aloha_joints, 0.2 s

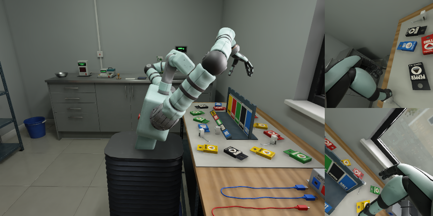R joints 156 51 -88 85 -110 111 -149, 485 -29 380, 0 0 -100, 100 0 0, 81, tips 13 -10 103, 18 89 104, 3 90 105. L joints 91 144 -65 125 117 -90 86, 338 534 193, 0 -1 -100, -64 -77 0, 38, tips 13 -14 104, 18 -64 105, 4 -65 105. Torso joints 142. Base. Camera 105 -1025 538, -2 94 -33, 100 2 0
[1.593, 2.521, -1.132, 2.183, 2.036, -1.564, 1.508, 0.47, 0.013, -0.014, 0.104, 0.018, -0.064, 0.105, 0.004, -0.065, 0.105, 2.722, 0.892, -1.541, 1.488, -1.921, 1.933, -2.603, 1.00, 0.013, -0.010, 0.103, 0.018, 0.089, 0.104, 0.003, 0.090, 0.105, 0.142, 0.000, 0.000, 0.000]

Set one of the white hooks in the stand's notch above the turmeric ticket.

[1.573, 2.547, -1.267, 2.191, 1.897, -1.511, 1.623, 0.48, 0.013, -0.013, 0.104, 0.018, -0.065, 0.105, 0.004, -0.065, 0.105, 2.721, 0.891, -1.541, 1.487, -1.922, 1.933, -2.603, 1.00, 0.013, -0.010, 0.103, 0.018, 0.089, 0.104, 0.003, 0.090, 0.105, 0.142, 0.000, 0.000, 0.000]
